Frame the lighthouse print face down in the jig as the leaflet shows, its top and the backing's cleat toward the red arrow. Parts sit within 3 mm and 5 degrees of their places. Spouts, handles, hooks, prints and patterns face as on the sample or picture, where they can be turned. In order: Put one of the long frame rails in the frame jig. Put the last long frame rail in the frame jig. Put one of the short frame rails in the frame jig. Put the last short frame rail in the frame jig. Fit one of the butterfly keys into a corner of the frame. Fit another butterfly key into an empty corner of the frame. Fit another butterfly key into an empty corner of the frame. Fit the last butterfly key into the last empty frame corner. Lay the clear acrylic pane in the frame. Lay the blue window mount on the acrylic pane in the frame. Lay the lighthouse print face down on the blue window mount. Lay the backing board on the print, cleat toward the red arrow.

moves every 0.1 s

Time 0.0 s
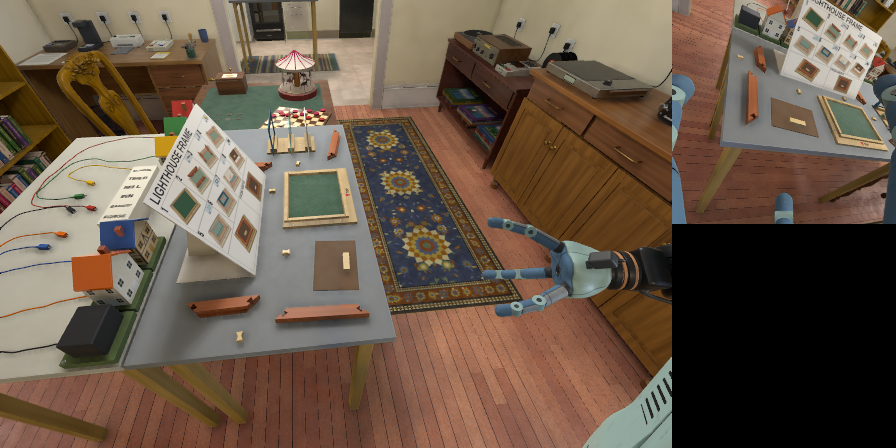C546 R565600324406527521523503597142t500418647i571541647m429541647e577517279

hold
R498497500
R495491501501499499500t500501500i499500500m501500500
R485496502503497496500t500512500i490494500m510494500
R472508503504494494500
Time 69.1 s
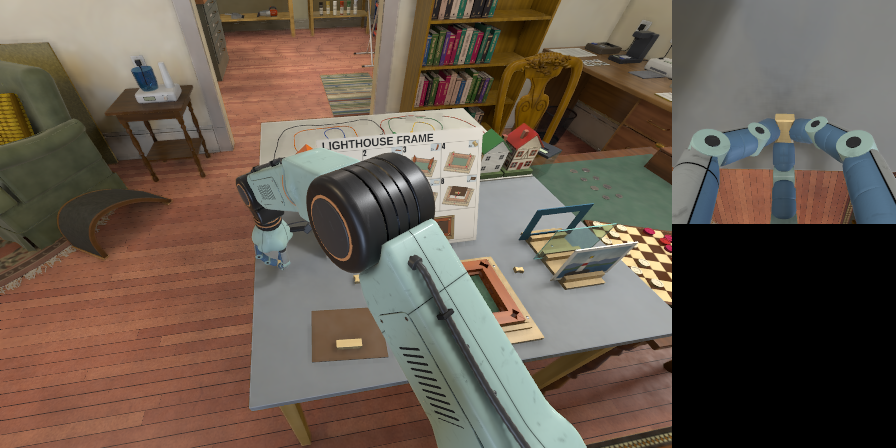C546 R460651364500600501464501407006t500489647i510507647m491505645e506545304

R546495475499511499500i490491493m507497496
R547495474499511499500
R546496475499511499500
R546496476500511499500
R547495477500511499500
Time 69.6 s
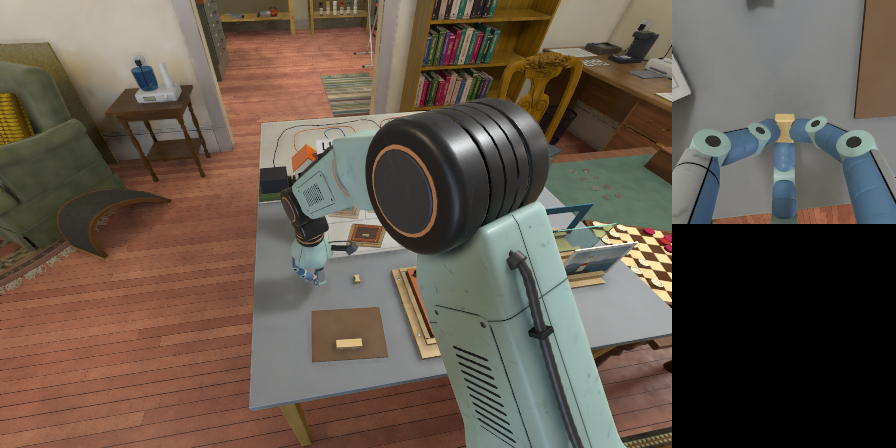C546 R485649351501600501445501417006t500489647i510507646m491505645e519528295

R547495477499511499500
R547496478499511499500
R548496478499511499500
R547495479499511499500
R548495480499511499500
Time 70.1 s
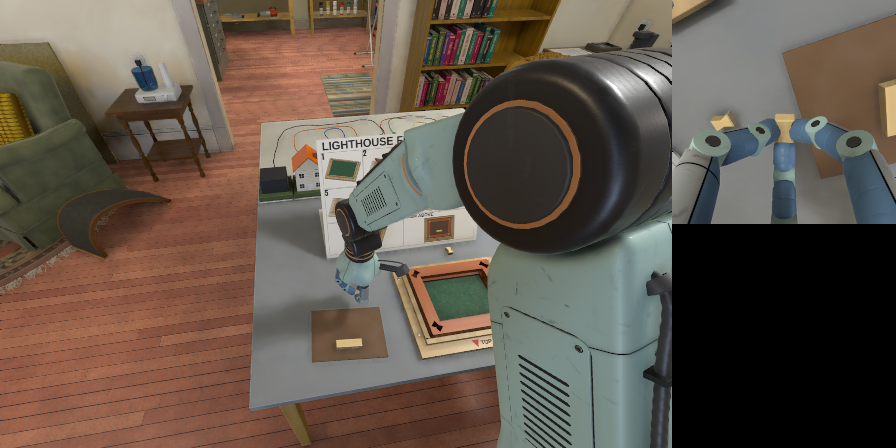C546 R510646339502600500429501430006t500489647i510507646m491505645e532518286

R549496480500511498500
R547496481500511498500
R548496480499511499500
R548497481499511499500t500509495i490490493m506497497
R545498482500510499500
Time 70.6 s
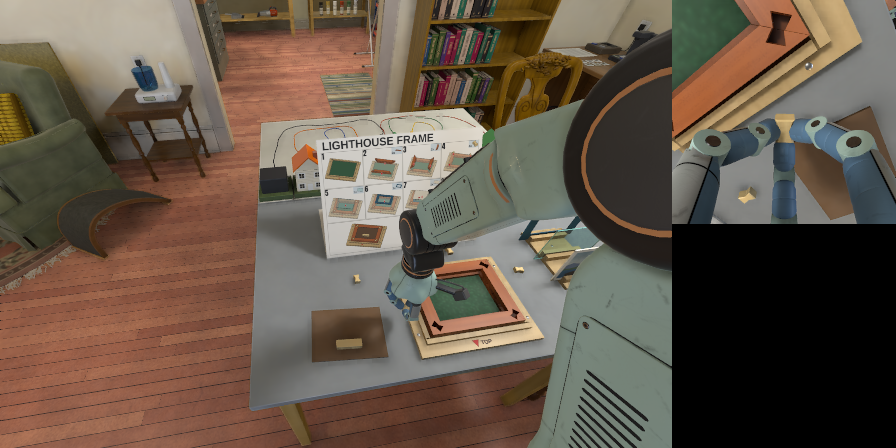C546 R537644328503600499416502446006t500489647i510507646m491505645e542511277

R540500484500509499500
R529505488499507498500
R518508493499505498500
R508506497500503499500
hold
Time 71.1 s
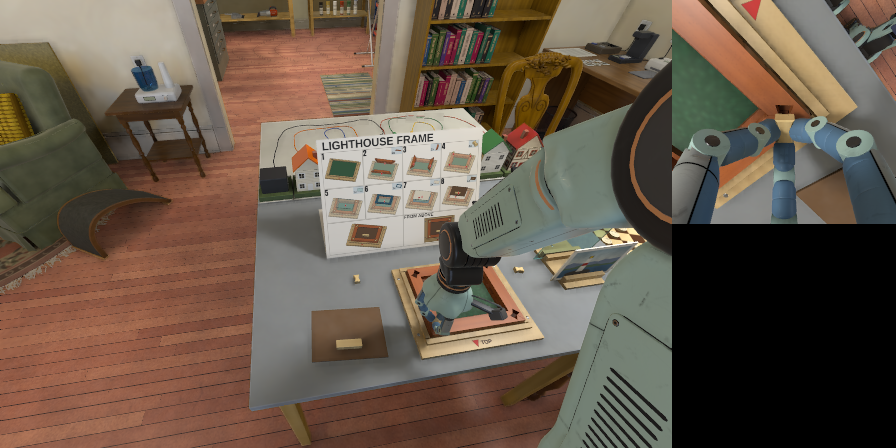C546 R550646322504600498410503456006t500489646i510506646m491505645e546511276

R500500500
hold
R500501501
R501502500499500500500
R502503500499501501500
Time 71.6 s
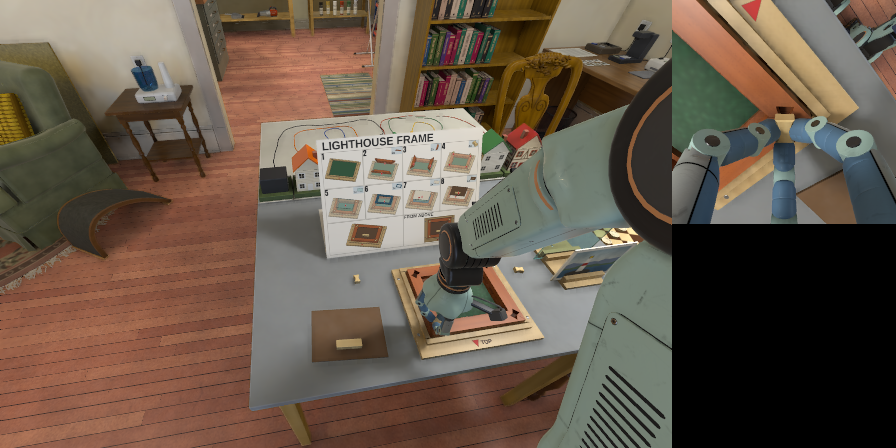C546 R551647322504600498410503457006t500489646i510506646m491505645e546511276

R502504500499501501500
R501504500499501501500
R500503500499501501500
R500503500
R500503500i490489493
